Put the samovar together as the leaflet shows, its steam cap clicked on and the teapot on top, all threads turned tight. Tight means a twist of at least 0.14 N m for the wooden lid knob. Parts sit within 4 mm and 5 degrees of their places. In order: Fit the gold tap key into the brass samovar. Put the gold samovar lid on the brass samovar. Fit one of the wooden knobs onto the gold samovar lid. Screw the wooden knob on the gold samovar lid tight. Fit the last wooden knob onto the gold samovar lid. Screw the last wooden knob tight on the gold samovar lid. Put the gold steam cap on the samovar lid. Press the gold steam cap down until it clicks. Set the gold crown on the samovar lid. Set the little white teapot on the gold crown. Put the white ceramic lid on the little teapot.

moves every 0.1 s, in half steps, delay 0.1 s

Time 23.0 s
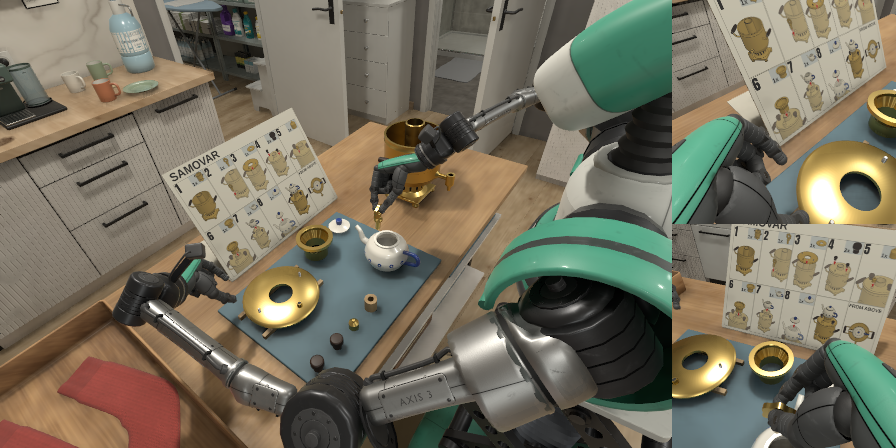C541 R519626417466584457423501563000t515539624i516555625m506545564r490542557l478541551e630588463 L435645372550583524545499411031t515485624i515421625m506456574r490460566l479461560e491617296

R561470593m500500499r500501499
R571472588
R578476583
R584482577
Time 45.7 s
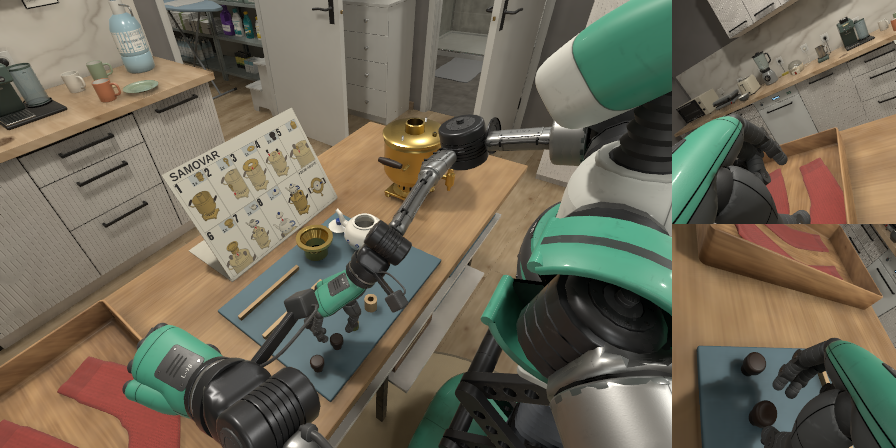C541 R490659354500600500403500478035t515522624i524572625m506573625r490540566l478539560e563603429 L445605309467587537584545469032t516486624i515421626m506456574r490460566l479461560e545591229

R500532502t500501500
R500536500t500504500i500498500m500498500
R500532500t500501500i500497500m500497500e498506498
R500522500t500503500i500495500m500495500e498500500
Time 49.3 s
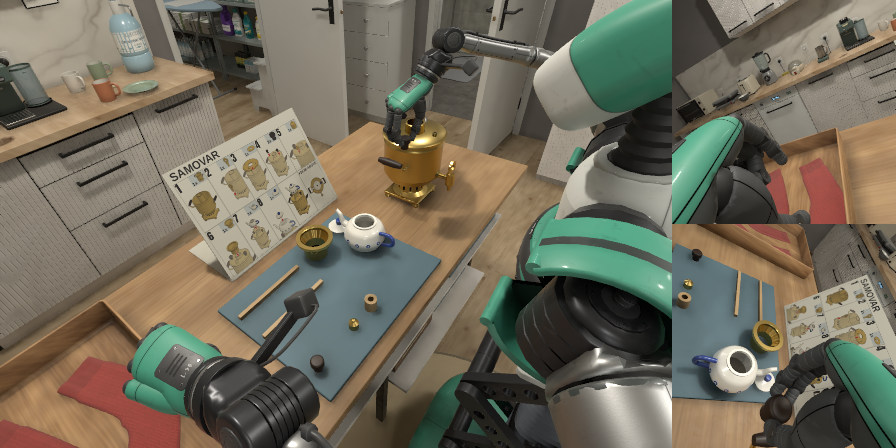C541 R537606455500600500410500457020t515529624i524563625m506563625r490542556l478541551e638581461 L445605309467587537584545469032t516486624i515421626m506456574r490460566l479461560e545591229

R549480604500494498500e510494497
R549486606500494498500
R549492606500494500500
R549504606500494498500
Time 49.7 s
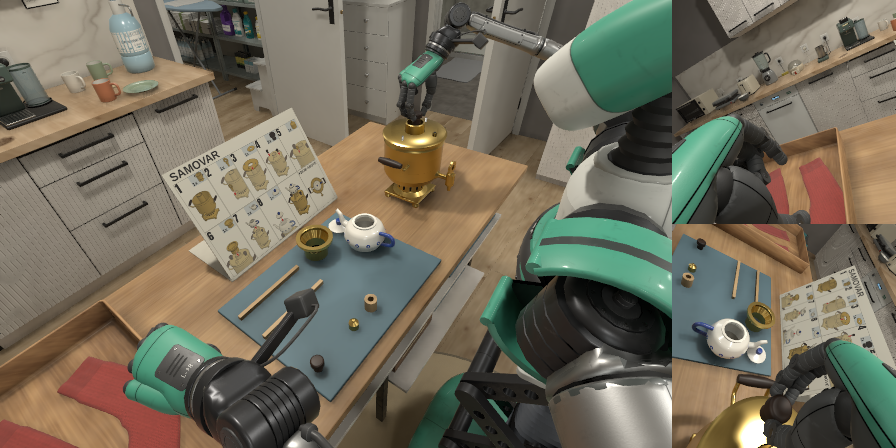C541 R547601476500600499411500453020t515529624i524563625m506563625r490542556l478541551e640580461 L445605309467587537584545469032t516486624i515421626m506456574r490460566l479461560e545591229

R548516600500494498500
R541530591502494500500
R531542568502496500500
R516544536
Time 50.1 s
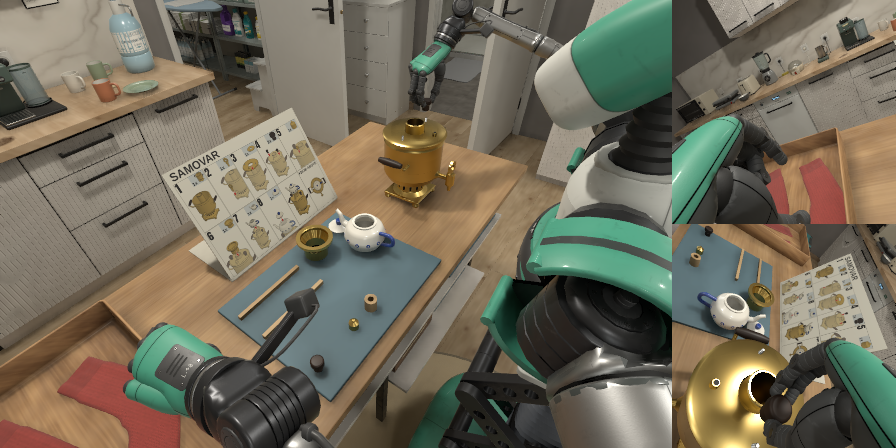C541 R557605496500600499413499450020t515529624i524563625m506563625r490542556l478541551e637582461 L445605309467587537584545469032t516486624i515421626m506456574r490460566l479461560e545591229

R505536511
hold
hold
R500502500
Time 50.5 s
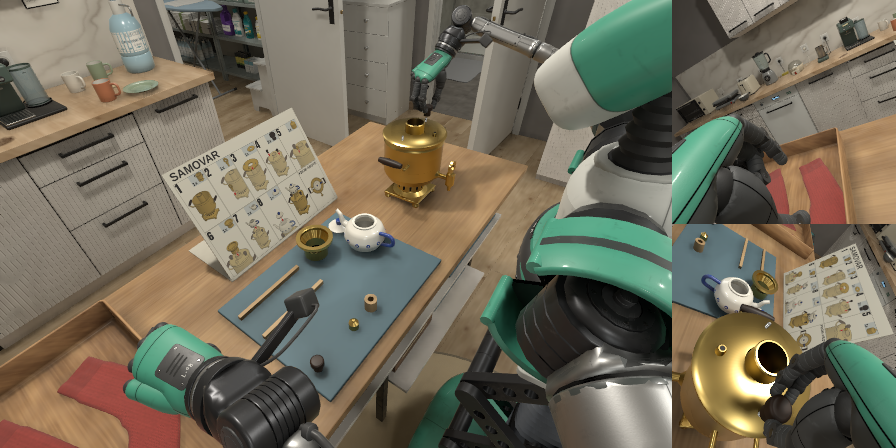C541 R558611498500600500414500449020t515529624i524563625m506563625r490542556l478541551e637583461 L445605309467587537584545469032t516486624i515421626m506456574r490460566l479461560e545591229

hold
R500504500
R498506498
R498510496502498500500
R498514498
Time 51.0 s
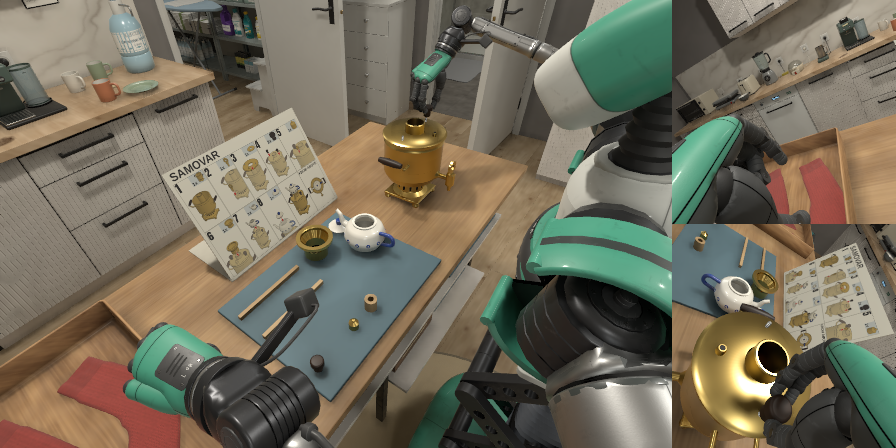C541 R558611498500600500414500450020t515529624i524563625m506563625r490542556l478541551e638583461 L445605309467587537584545469032t516486624i515421626m506456574r490460566l479461560e545591229

R500514500502500500500
R500514500
R500514498
R500516500
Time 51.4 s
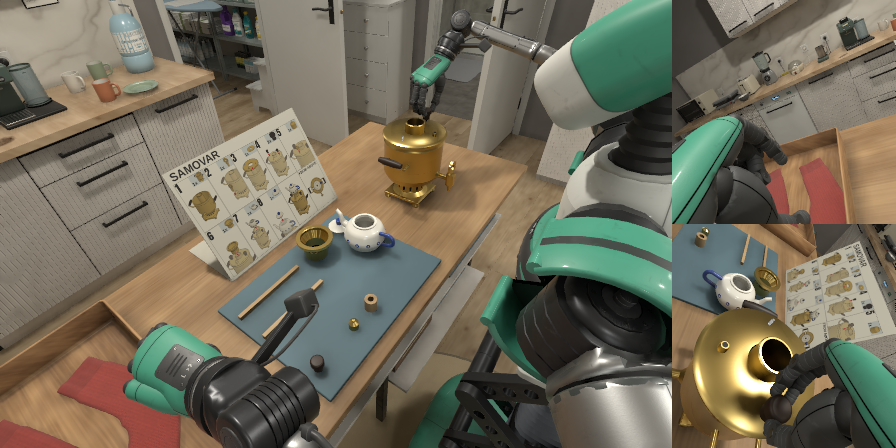C541 R558614498500600501414501449020t516529624i524563625m506563625r490542556l478541551e638583461 L445605309467587537584545469032t516486624i515421626m506456574r490460566l479461560e545591229

R500514500
R500502500
hold
hold
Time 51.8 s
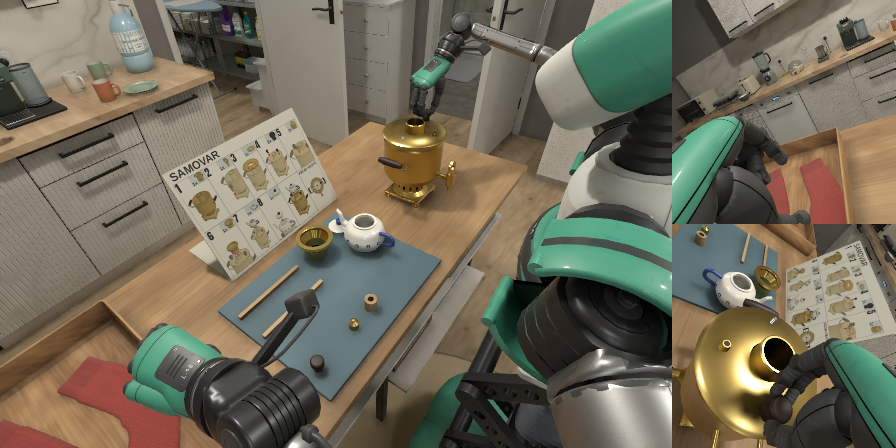C541 R558614498500600501414501449020t516528624i524563625m506563625r490542556l478541551e638583461 L445605309467587537584545469032t516486624i515421626m506456574r490460566l479461560e545591229

hold
hold
hold
R502502502498544500500
R502502502498590500500
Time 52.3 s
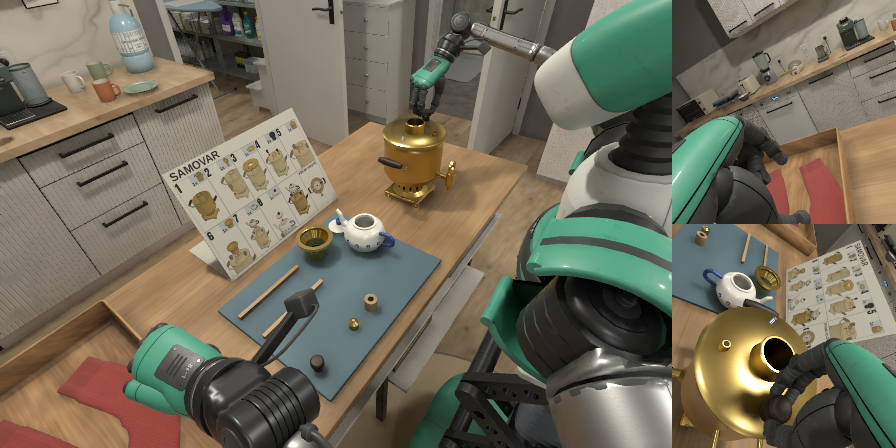C541 R557614498501600501410501457020t516528624i524563625m507563625r490542556l478541551e641583461 L445605309467587537584545469032t516486624i515421626m506456574r490460566l479461560e545591229

R504502500498614500500
R502504498500616500500
R500504498500616502500
R500504498502614502500
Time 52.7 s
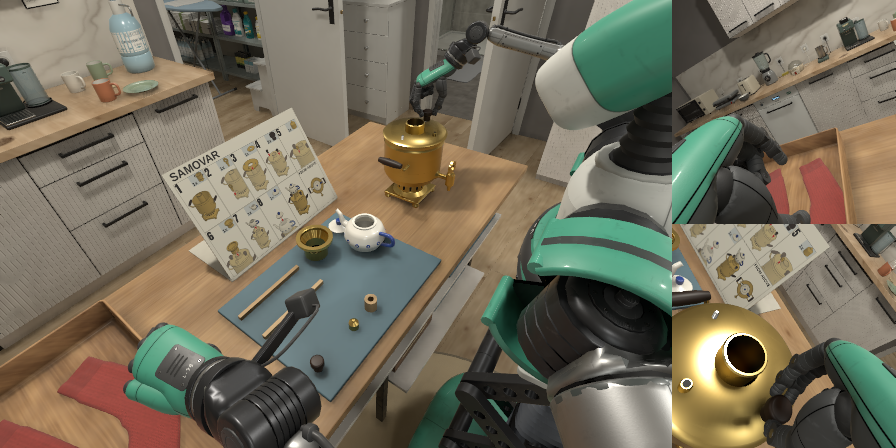C541 R558614498501600499406501535020t515528624i524563625m507563625r490542556l478541551e654582455 L446605309467587537584545469032t516486624i515421626m506456574r490460566l479461560e545591229

R500502500500614500500t502514496i499495499m499493497r500501499l500501500
R498502500500616500500
R498502500502618500500
R498502500502616500500e424500530
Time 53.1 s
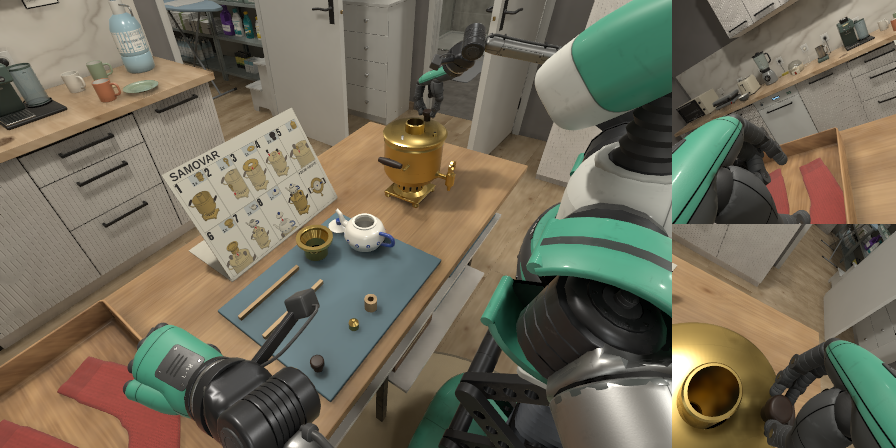C541 R558614498500600499459501591020t515529624i524563625m506563625r490543556l478542551e650583457 L446605309467587537584545469032t516486624i515421626m506456574r490460566l479461560e545591229

R498502500500616500500
R498502500500612498500
R498502500500594498500
R498502500500572498500e432488511
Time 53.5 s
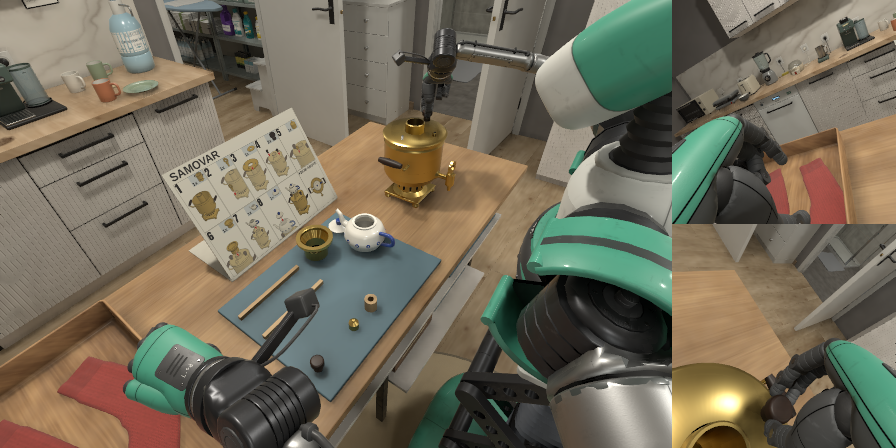C541 R558614498500600500532500595020t515529624i524563625m506563625r490543556l478542551e633584462 L445605309467587537584545469032t516486624i515421626m506456574r490460566l479461560e545591229

R498504498498558498500e451454505
R498504498498556498500e454432501
R498504498498564498500
R500504500500578498500e435412485
